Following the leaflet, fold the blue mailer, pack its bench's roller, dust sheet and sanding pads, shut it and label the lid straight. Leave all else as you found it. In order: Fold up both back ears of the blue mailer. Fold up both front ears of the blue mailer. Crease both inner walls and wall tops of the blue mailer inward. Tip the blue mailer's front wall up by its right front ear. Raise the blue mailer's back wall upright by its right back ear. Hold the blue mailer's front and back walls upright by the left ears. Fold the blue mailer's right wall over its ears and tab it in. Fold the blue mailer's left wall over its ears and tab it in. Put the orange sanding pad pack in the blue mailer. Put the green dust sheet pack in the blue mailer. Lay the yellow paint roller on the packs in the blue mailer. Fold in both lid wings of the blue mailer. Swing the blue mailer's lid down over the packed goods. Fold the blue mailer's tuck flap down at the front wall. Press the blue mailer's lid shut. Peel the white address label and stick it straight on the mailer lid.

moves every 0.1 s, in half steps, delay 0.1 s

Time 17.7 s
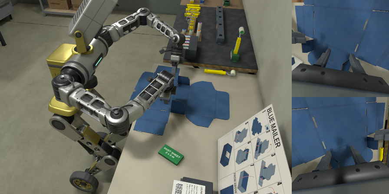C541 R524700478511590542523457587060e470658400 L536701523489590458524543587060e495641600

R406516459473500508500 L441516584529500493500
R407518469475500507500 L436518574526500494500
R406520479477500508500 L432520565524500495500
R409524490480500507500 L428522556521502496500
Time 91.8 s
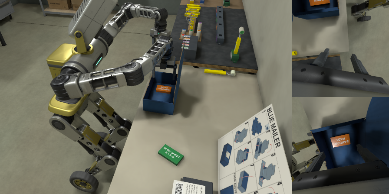C541 R522691510500600500598500479101e484641450 L520680566500600500417500555070e472640618

R451468415500478500500
R449480407499476502500
R450482405499474502500e473486398
R455484401499474502500
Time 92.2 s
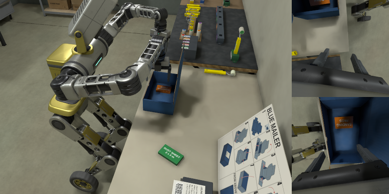C541 R512683491501600500600499495101e482636429 L520680566500600500417500555070e472640618

R461488398499472502500
R469492396499470502500
R476496395499470502500
R487502392499470502500
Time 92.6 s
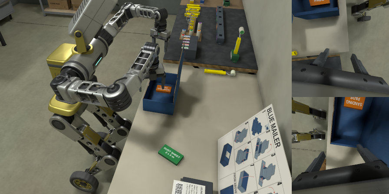C541 R504680469501600500599499517101e473635407 L520680566500600500417500555070e472640618

R496504392499470502500
R505508397499472502500
R513512399499472502500
R520516403500472500500
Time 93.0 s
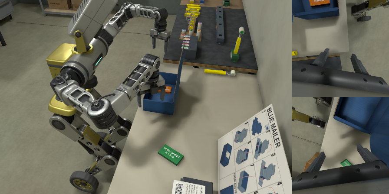C541 R504681445500600500592500539101e461640391 L520680566500600500417500555070e472640618

R526520409500474500500
R533524417500476500500
R539526423498476499500e487506490
R542526425498476499500e494508494
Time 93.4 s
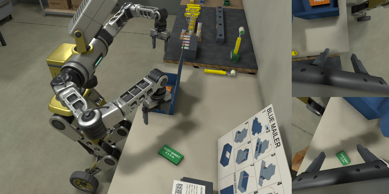C541 R510686426500600501583500556101e453645384 L520680566500600500417500555070e472640618

R544524426498476499500e503514499
R543528428500478500500e502510501
R541528431500478500500e509512505
R537522438498480499500e512512507
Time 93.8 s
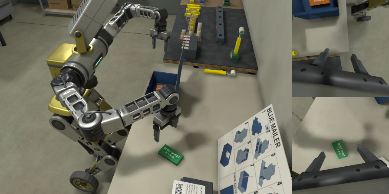C541 R520692409499600501572500569101e453647384 L520680566500600500417500555070e472640618

R527518451498484499500e512508507
R517512470e503502504
R509504489
hold
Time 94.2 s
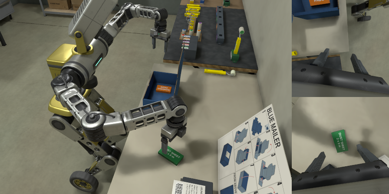C541 R525696400500600500565500576101e455648385 L520680566500600500417500555070e472640618

R500498500500498500500
hold
hold
R495528504500500500479
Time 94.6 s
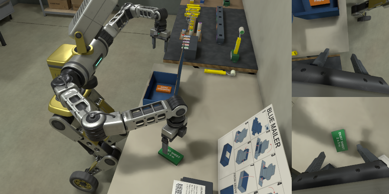C541 R525695400500600500564500577101e455648385 L520680566500600500417500555070e472640618

R493558508
R493578505
R495580504
R496566503
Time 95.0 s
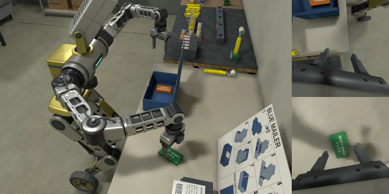C541 R524708401499600500564500577080e454653384 L520680566500600500417500555070e472640618

R499544502
R500522500
hold
hold
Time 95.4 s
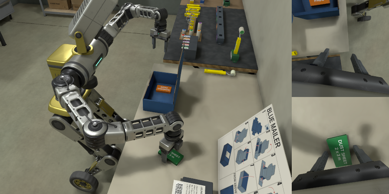C541 R523717402500600500564500577080e454657384 L520680566500600500417500555070e472640618

hold
R500500500500500500470
hold
hold
hold
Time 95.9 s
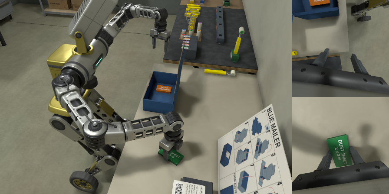C541 R523717401500600500564500577054e454657384 L520680566500600500417500555070e472640618

hold
R500500500500500500495
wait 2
R500468500
R499434502500502500500
R494410510500504500500
R485406523500508500500
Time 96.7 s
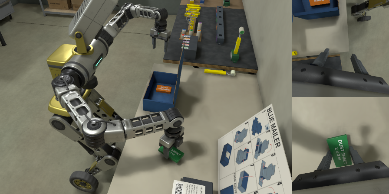C541 R523710402500600500565500576054e454654384 L520680566500600500417500555070e472640618

R467428550500518500500
R452458578500528500500
R446478589500534500500
R445486593502534501500e498488499
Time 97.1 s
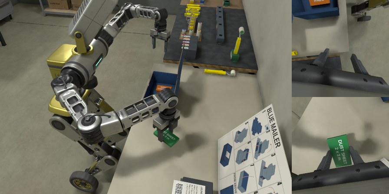C541 R517694412501600500574500567054e451649383 L520680566500600500417500555070e472640618

R450488598502536501500e513484510
R456488604502538501500
R466490605502538501500
R474490607502538501500
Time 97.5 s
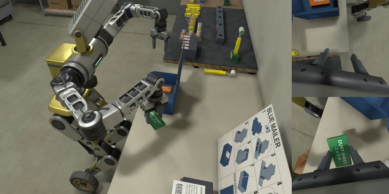C541 R506691434500600500590500544054e454646384 L520680566500600500417500555070e472640618

R488490608500540500500
R503490609500542500500
R521492606502540501500e563478576
R537494601502538501500
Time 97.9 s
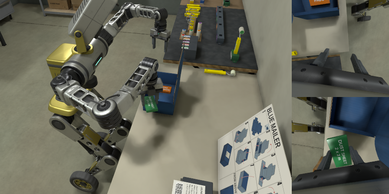C541 R503689458500600500599500515054e466642396 L520680566500600500417500555070e472640618

R548494598501536498500
R553498594501534498500
R550516583501530498500
R542538567500526500500
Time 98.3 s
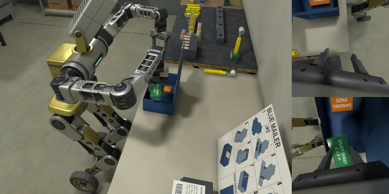C541 R512688480500600500599500487054e478639416 L520680566500600500417500555070e472640618

R526564540
R511582513501504498500
R503588502
R500584500
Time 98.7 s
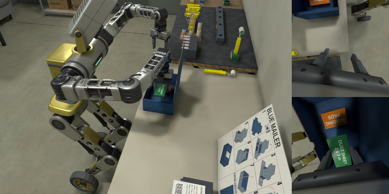C541 R518700490500600500597500476054e483645427 L520680566500600500417500555070e472640618

R500566500
R500544500
R500520500
hold
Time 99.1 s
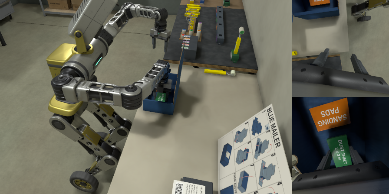C541 R518715490500600500597500476054e483653427 L520680566500600500417500555070e472640618

hold
R500500500500500500518
hold
hold
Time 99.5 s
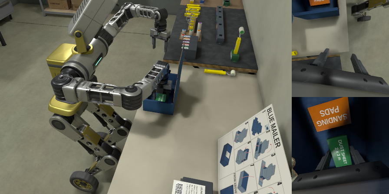C541 R518716490500600500597500476071e483653427 L520680566500600500417500555070e472640618

hold
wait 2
R500468500 L518500505498484499477
R500434500 L535500511497468498500
R500408500 L549502514495458497500
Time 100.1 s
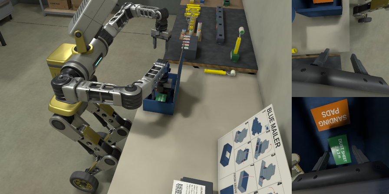C541 R518711490500600500597500476072e483652427 L522680567500600499412501548053e473639618

R496398495 L559502517493450496500
R478406478500492500500 L563500519493446496500
R456424459500484500500 L563500519493446496500
R439450441500476500500 L562500516491448495500
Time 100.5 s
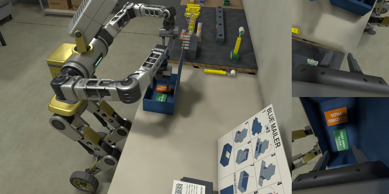C541 R515690487501600500598499480072e482642424 L535680570504600495401504512047e476638616

R427472429499470502500 L561500518492448493500e515484485
R420484425499470502500 L563500519494446494500
R419484423499470502500e446494417 L563500519493446496500
R419484423499468502500 L563502519493446496500
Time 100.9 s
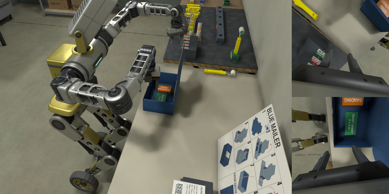C541 R499684471501600500600499501072e473639407 L549680575510599492405507470047e480635612

R422486426499470502500 L562502521493446496500
R434488438499476502500 L563500519493448496500
R450492454499480502500 L563500519493448496500
R471496474499488502500 L562502521493446496500
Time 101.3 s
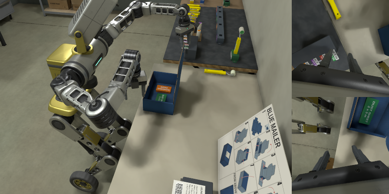C541 R483680456501600500598499522072e460639391 L563681579515598491425506434047e486633607

R490500490 L562502521494448494500
R497500498 L550500517496458495500
L537500512497470498500
R500500500 L521500507497482498500
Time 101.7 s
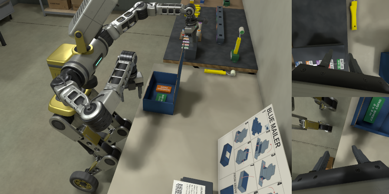C541 R481680454500600500597500525072e456639388 L575681583521598494453504412047e492633600

hold
L502500501501498498500
hold
hold
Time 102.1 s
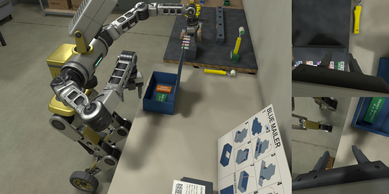C541 R481680454500600500597500525072e456639388 L577681584522597494458504409047e494633598

hold
B504500495
B514500481
B526499464
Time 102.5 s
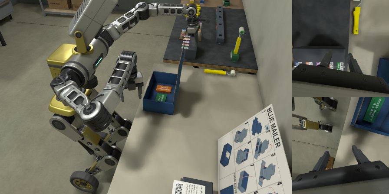C541 R481680453500600500597500524072e456639387 L579681582522597494457504410047e495633598

L505502496 B534498454
B533499455
R498500499 B524500467
B510500485
